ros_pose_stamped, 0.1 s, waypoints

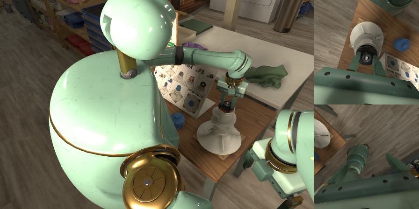R 309 -242 369, 0 0 -100, 0 -100 0, 110. L 462 151 251, 0 -1 -100, -65 76 -1, 35. Base. Camera 32 -386 850, 15 71 -68, 97 -25 -5
right_pose: {position: {x: 0.3094, y: -0.2424, z: 0.3687}, orientation: {x: -1.000, y: -0.001, z: 0.001, w: 0.000}}
right_gripper: {position: 0.1100}
left_pose: {position: {x: 0.4618, y: 0.1512, z: 0.2510}, orientation: {x: -0.349, y: 0.937, z: -0.004, w: 0.001}}
left_gripper: {position: 0.0346}
base: {forward: 0.0000, left: 0.0000, turn_left: 0.000}

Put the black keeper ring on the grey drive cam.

right_pose: {position: {x: 0.3096, y: -0.2424, z: 0.3687}, orientation: {x: -1.000, y: 0.000, z: 0.000, w: 0.000}}
left_pose: {position: {x: 0.4618, y: 0.1512, z: 0.2505}, orientation: {x: -0.350, y: 0.937, z: -0.001, w: 0.001}}
left_gripper: {position: 0.0486}
